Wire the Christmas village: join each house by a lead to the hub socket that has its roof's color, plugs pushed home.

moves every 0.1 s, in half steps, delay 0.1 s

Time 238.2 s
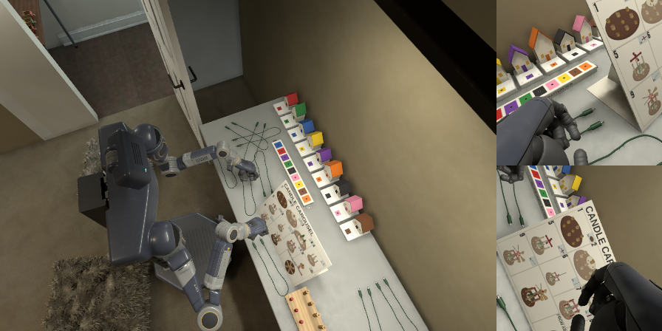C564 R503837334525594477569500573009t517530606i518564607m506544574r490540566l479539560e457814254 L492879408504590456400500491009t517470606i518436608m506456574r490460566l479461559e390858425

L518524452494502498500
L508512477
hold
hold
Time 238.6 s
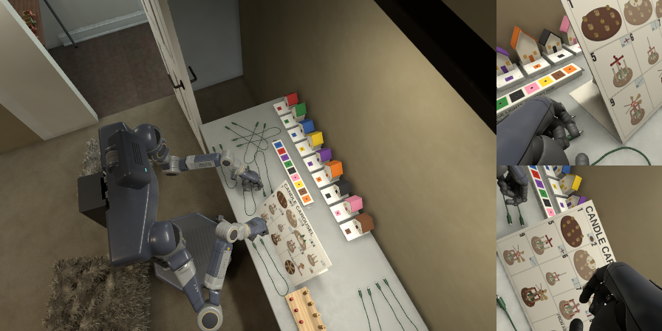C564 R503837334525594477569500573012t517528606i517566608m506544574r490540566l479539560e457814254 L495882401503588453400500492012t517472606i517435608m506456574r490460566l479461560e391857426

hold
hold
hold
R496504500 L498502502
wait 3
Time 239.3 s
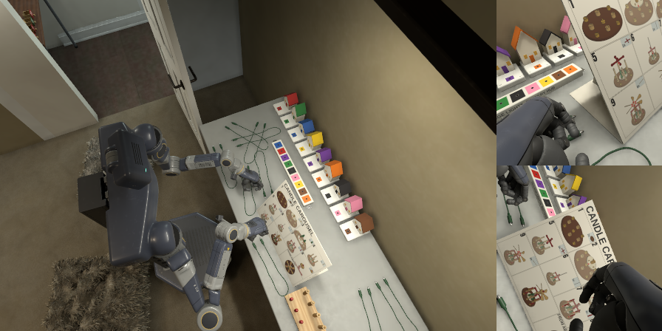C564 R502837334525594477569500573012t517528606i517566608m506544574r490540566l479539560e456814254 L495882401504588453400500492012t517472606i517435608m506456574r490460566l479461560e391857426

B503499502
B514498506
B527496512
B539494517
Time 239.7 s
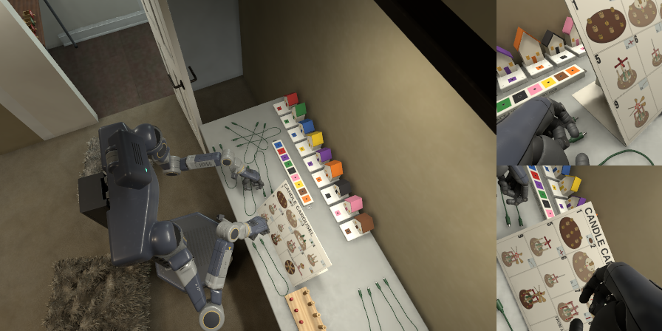C564 R507836336526594478567499574012t517528606i517566608m506544574r490540566l479539560e464814256 L499881404505588454400501490012t517472606i517435608m506456574r490460566l479461560e396857427

R510508503498500502500 B545493521
B546493521
B540494518
B530495513
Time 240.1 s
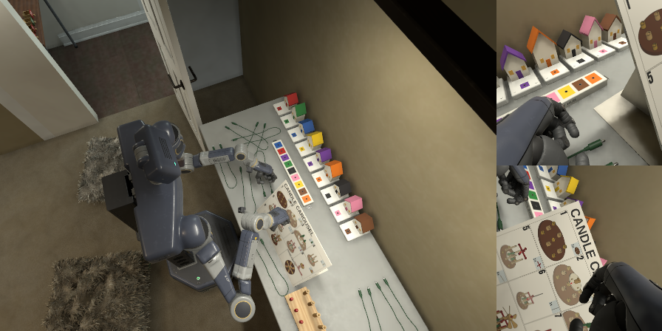C564 R530838347526594479563501578012t517528606i517566608m506544574r490540566l479539560e490814264 L517883414507588454401499484012t517472606i517434608m506456574r490460566l479461560e411857430

L488498499 B516497508
hold
hold
hold
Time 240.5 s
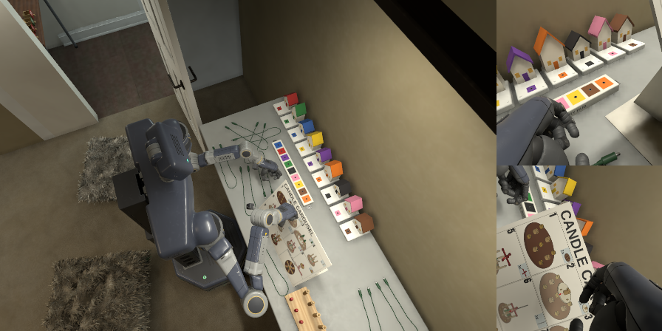C564 R533837349527594479562500579012t517528606i517566608m506544574r490540566l479539560e495814265 L519882416508588454401500483012t517472606i517434608m506456574r490460566l479461560e413858430

hold
hold
L502504502
hold
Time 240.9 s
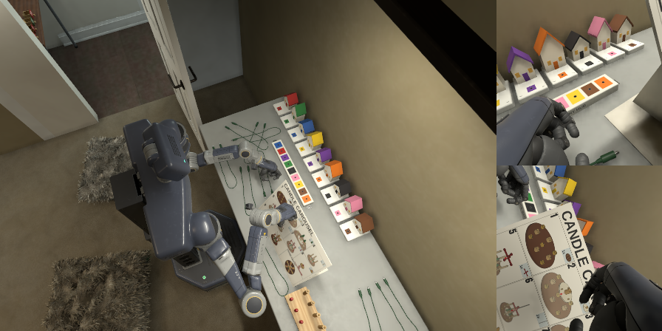C564 R533837349526594479562500579012t517528606i517566608m506544574r490540566l479539560e495814266 L520882416508588454401500483012t517472606i517434608m506456574r490460566l479461560e414857431

hold
hold
hold
L499522492
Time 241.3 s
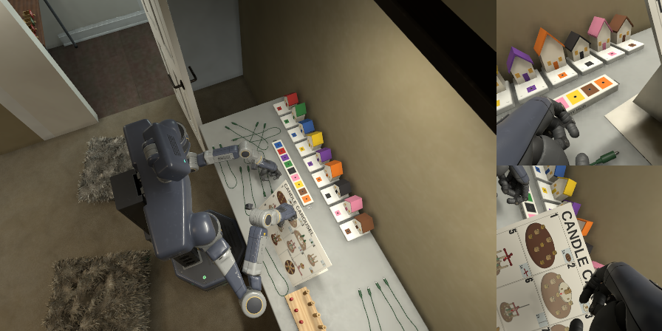C564 R533837349527594479562500579012t517528606i517566608m506544574r490540566l479539560e495814266 L519882416508588454401500483012t517472606i517434608m506456574r490460566l479461560e414857431

L503542482500498500500
L504558472500496500500
L504568468500496500500
L502566470
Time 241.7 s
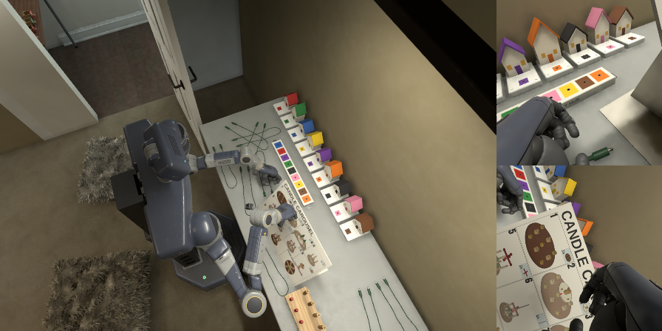C564 R533837349527594479562500579012t517528606i517566608m506544574r490540566l479539560e495814266 L520894411509588454402500481012t517472606i517434608m506456574r490460566l479461560e413858426

L502558474500498498500
L503542482
L501528488
L498516494
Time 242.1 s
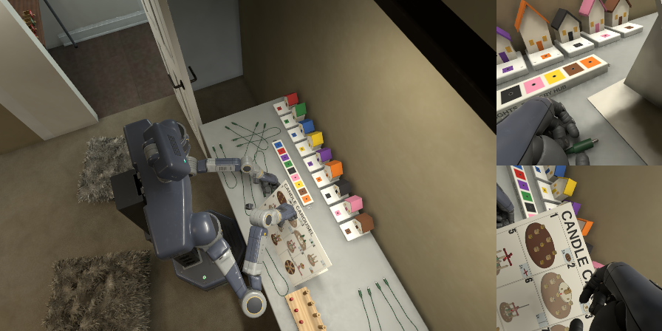C564 R533837349527594479562500579012t517528606i517566608m506544574r490540566l479539560e495814266 L522902407510588454402500480011t519472606i517434608m506456574r490460566l479461560e413858425

L496514496
L498508498500500500500
L498500500
hold
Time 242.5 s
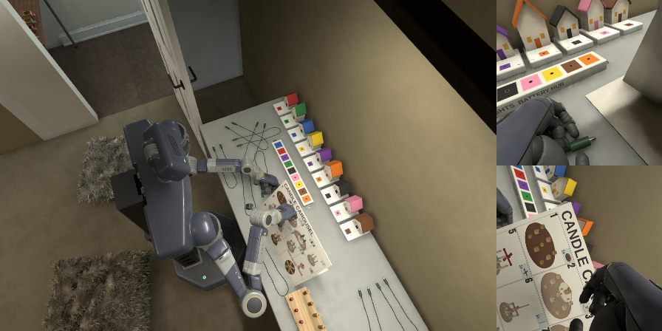C564 R533837349526594479562500579012t517528606i517566608m506544574r490540566l479539560e495814266 L521904406509588454402500480011t517472606i517435608m506456574r490460566l479461560e412858425

hold
L498504502
L500506502
hold
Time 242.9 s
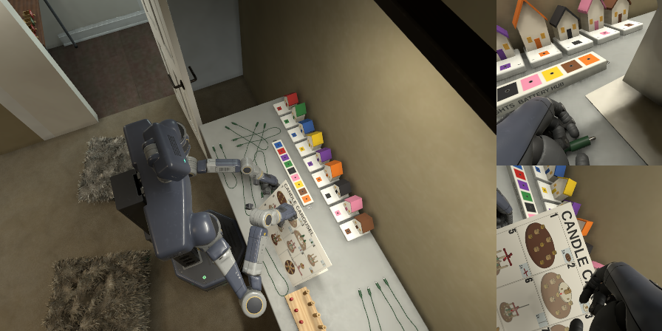C564 R533837349527594479562500579012t517528606i517566608m506544574r490540566l479539560e495814266 L521904406509588454402500480012t518472606i517435608m506456574r490460566l479461560e412858425

hold
hold
hold
Lt500495500i501505500
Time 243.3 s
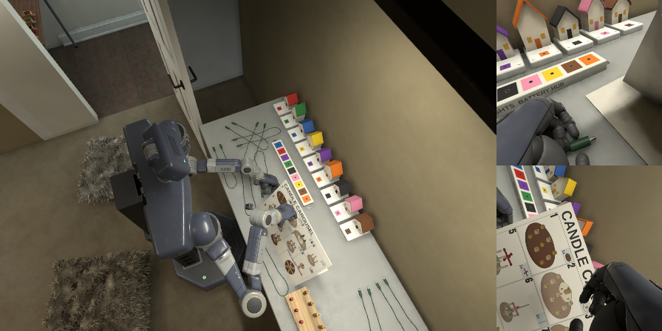C564 R533837349527594479562500579012t517528606i517566608m506544574r490540566l479539560e495814266 L521904406509588454402500480011t518472606i517435608m506456574r490460566l479461560e413858425

hold
hold
Li500505500
Lt499498500i500505500
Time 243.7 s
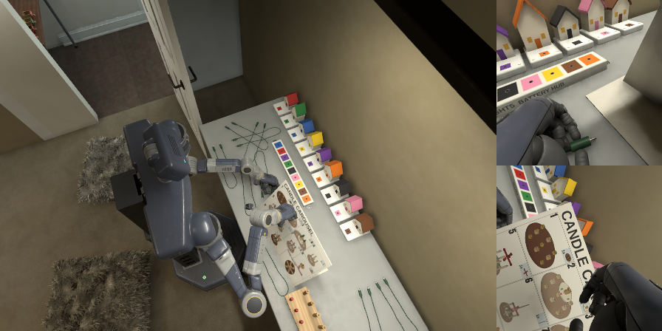C564 R533837349527594479562500579012t517528606i517566608m506544574r490540566l479539560e495814266 L521904406509588454402500480004t518467606i518440608m506456574r490460566l479461560e413858425

hold
Lt500501500i500501500
L496504500t500499499i500502499m500500499r500500499l500500499
Lt501496498i501504497m500500497r500500497l501500497
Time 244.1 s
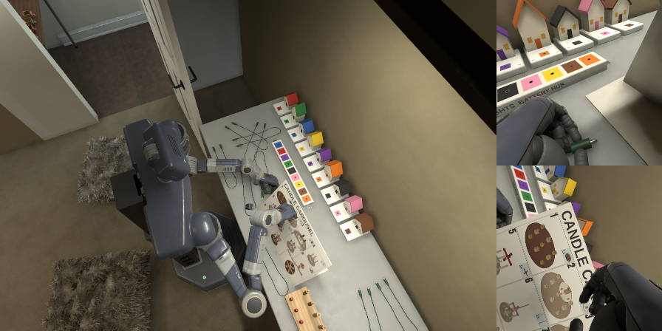C564 R533837349527594479562500579012t517528606i517566608m506544574r490540566l479539560e495814266 L521904406509588454402500480003t518467606i518442608m506456574r490460566l479461560e413858425

Lt500494497i501506497
Lm500500497r500500497
Lt500496499i501504499m500500497r500500497l501500497
Lt500499500i500502500m500500497
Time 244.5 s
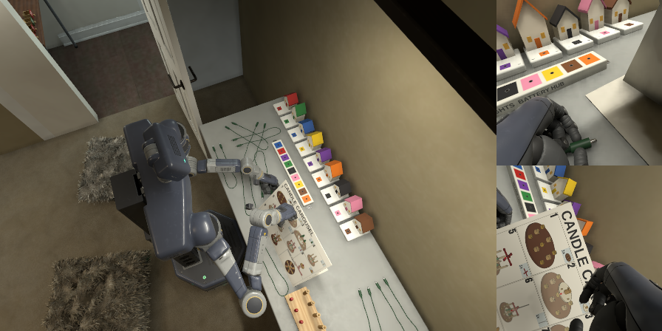C564 R533837349527594479562500579012t517528606i517566608m506544574r490540566l479539560e495814266 L521904406509588454402500480001t518466605i519443607m506456570r490460563l479461556e412858425

Lm500500497r500500497
Lt500498499i500503499m500500497r500500497l500499498
L498496500t500496498i501505498m500500497
L500468504500502498500m500500497r500499498l500499498
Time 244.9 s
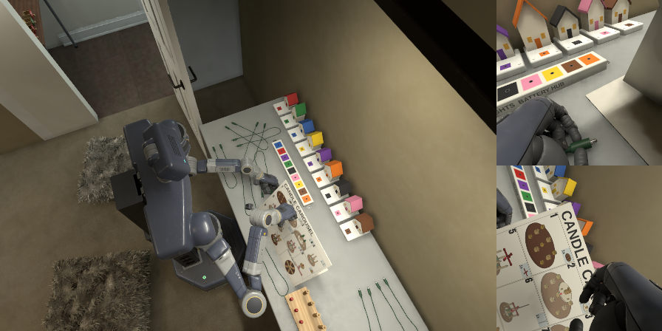C564 R533837349527594479562500579012t517528606i517566608m506544574r490540566l479539560e495814266 L521904406509588454402500480001t518466606i518443608m506456567r490460559l479460553e412858425

L507436510501506492500m500500497r500499498
L523416514508518477500t500498499i500503498m500499498l500499499
L539412517513532465500m500499500r499498499
L549422516513542461500r499499500l500499500
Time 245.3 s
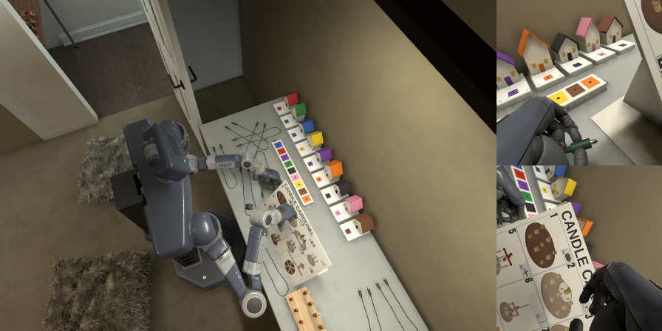C564 R533837349527594479562500579012t517528606i517566608m506544574r490540566l479539560e495814266 L527887409517589457401516494001t518466606i518443608m506456564r490459558l479459552e415857431

L551436512513546461500m500500502l500500501
L551452508513548463500i501504498m500500501
L550464504515548465500t501497499i501505498m500500499r500499499l500500499
L548470500517548465500t501496498i501505497
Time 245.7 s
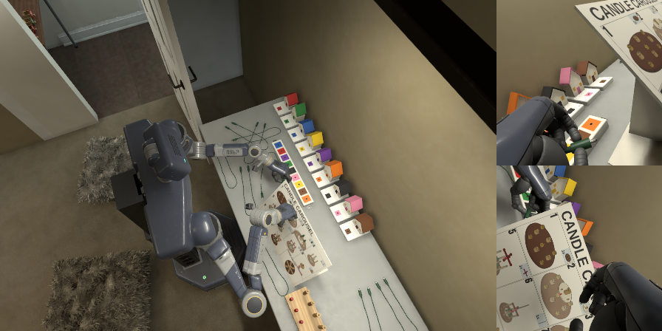C564 R533837349527594479562500579012t517528606i517566608m506544574r490540566l479539560e495814266 L539875411526587459414540531002t518466606i519443608m506455565r490458558l478459553e427851448

L548474496519548466500t501495498i501506497r500499498
L547478490524550468500t500494497m500500499
L547478484527550466500i501506497
L545480481533548463500t500493497i501507497
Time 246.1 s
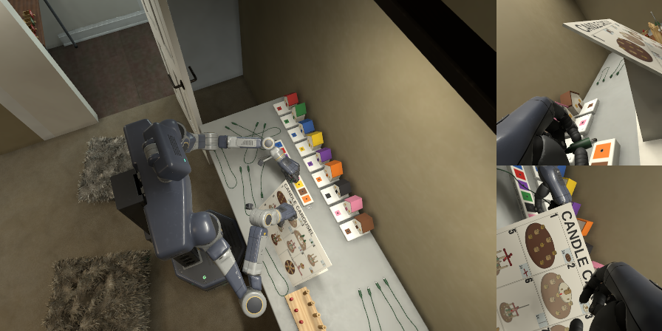C564 R533837349527594479562500579012t517528606i517566608m506544574r490540566l479539560e495814266 L550870409533587463444549566001t518466606i519444607m506455563r490457556l478459551e444842454

L542484477539546461500l500499500
L540490473543540459500e560458497
L538496469545532456500e546468494
L534504467546524450500e525488488
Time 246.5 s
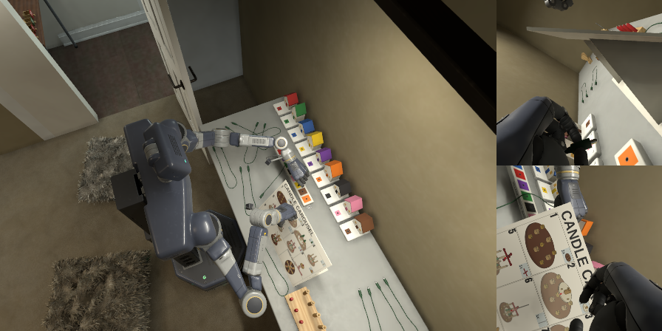C564 R533837349527594479562500579012t517528606i517566608m506544574r490540566l479539560e495814265 L560867403550584478482535592001t518466606i519444608m506455563r490457556l478458551e457834453

L529512464546518446500e509504483
L525522464542508445500i501506497e494520480
L521530466534500449500t500495498
L512536477523498464500i501505497
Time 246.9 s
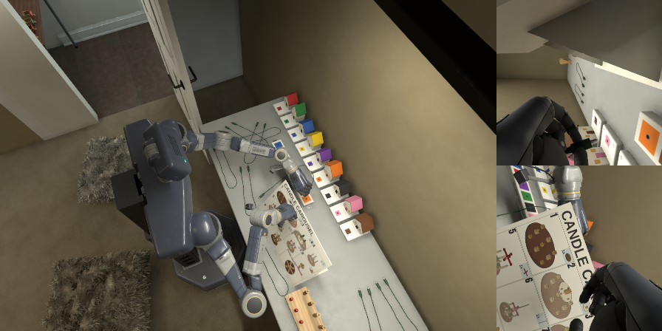C564 R533837349527594479562500579012t517528606i517566608m506544574r490540566l479539560e495814265 L567871396578562496498509600001t518466606i519444608m506455563r490457556l478458551e456837448

L505534488511498481500
L500522498503498492500
Lt501497499i501503499l501501500
Lm500500501r500500501l501501501
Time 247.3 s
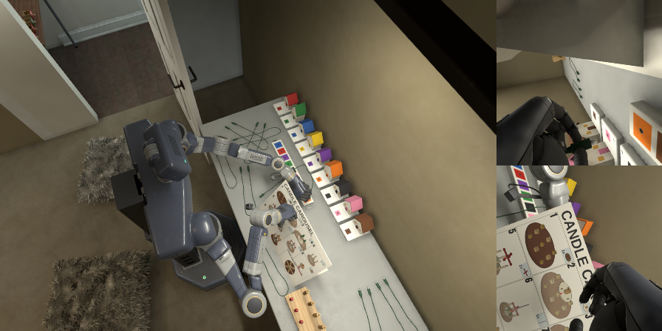C564 R533837349527594479562500579012t517528606i517566608m506544574r490540566l479539560e495814266 L569875394584554500498504600001t518466606i519444608m506455563r490457556l478458551e454840445

Lm500500502r500501502
Li500504498l501501502
L500506502
L500526502
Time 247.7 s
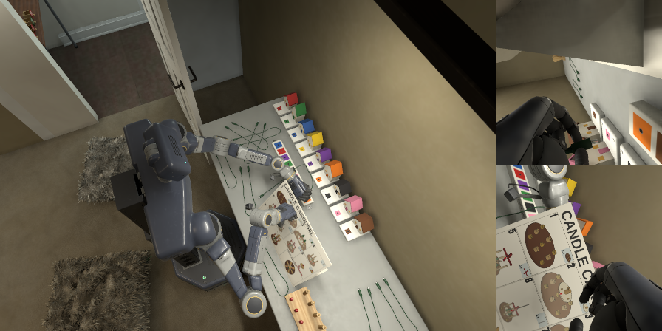C564 R533837349527594479562500579012t517528606i517566608m506544574r490540566l479539560e495814266 L569875394584555500498504600002t518466606i518444608m506455565r490458558l479459553e454840445

L500546502502502500500
L500558504504502500500
L500556502
L498544502
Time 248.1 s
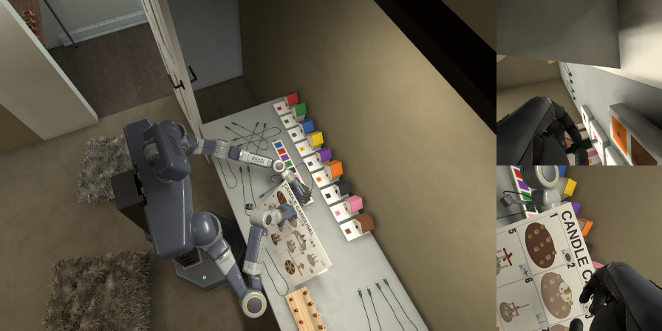C564 R533837349527594479562500579012t517528606i517566608m506544574r490540566l479539560e495814266 L569886395584555500499502600002t518466606i518444608m506455565r490458558l479460553e455842440

L498528502
L498514500
L498504500
hold
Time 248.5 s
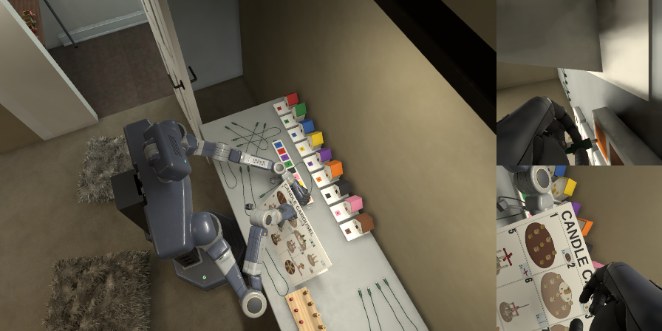C564 R533837349527594479562500579012t517528606i517566608m506544574r490540566l479539560e495814266 L569890395584555500499502600002t518466606i518444608m506455565r490458558l479460553e455843438

hold
hold
hold
L500500500
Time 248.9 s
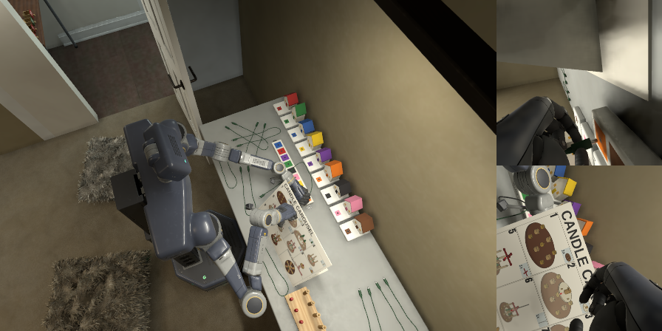C564 R533837349527594479562500579012t517528606i517566608m506544574r490540566l479539560e495814266 L569890395584555500499502600002t518466606i518444608m506455565r490458558l479460553e455843438

hold
hold
L498504504
L496506504
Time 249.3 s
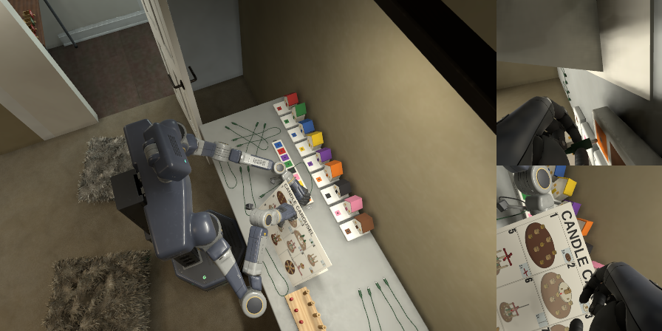C564 R533837349527594479562500579012t517528606i517566608m506544574r490540566l479539560e495814266 L569890395584555500499502600002t518466606i518444608m506455565r490458558l479460553e455843438

L496508502
L498510502
L498510500
L498506500
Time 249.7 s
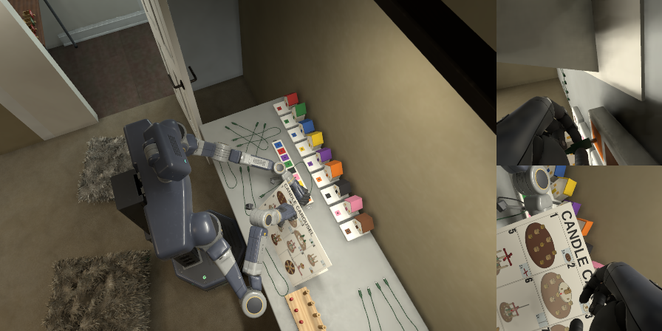C564 R533837349527594479562500579012t517528606i517566608m506544574r490540566l479539560e495814266 L569891395584554500499502600002t518466606i518444608m506455565r490458558l479460553e455843437

L498506500t500496498
Lt500495498i501505497r500499499l500499499
Li501506497m500500499
Lt500494497i501506496m500500498r500499498
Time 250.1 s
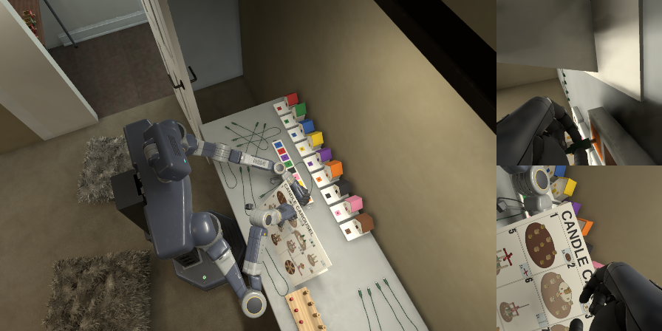C564 R533837349527594479562500579012t517528606i517566608m506544574r490540566l479539560e495814266 L569891395584554500499502600001t518466606i519444608m506455565r490458558l478459552e456843437

L498504502500500504500t501493497i502507496l500499499
L496504502499500512500
L494504502498500522500
L494504502496500528500
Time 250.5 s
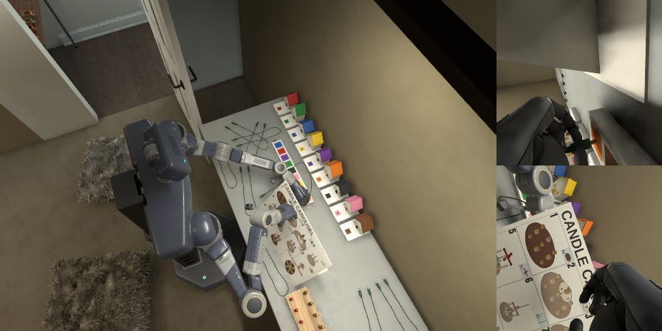C564 R533837349527594479562500579012t517528606i517566608m506544574r490540566l479539560e495814266 L569892395579562499499503600001t518465606i520444608m506455563r490457556l478458551e458840439

L494504504496500528500e533466516
L494504504498500520500
L494504504499500514500
L496504502499500508500
